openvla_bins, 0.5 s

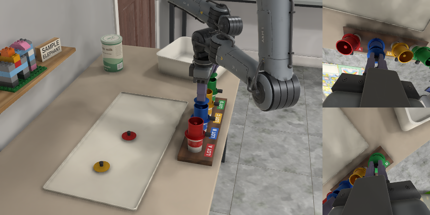R 198 -150 1494, -24 67 70, 71 -37 60, 13. L 142 -40 1324, 1 85 53, 28 -51 82, 13. Base. Camera 830, -1 -85 -52

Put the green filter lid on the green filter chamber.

128 139 134 128 128 128 22 127 139 134 128 128 128 24 128 128 128
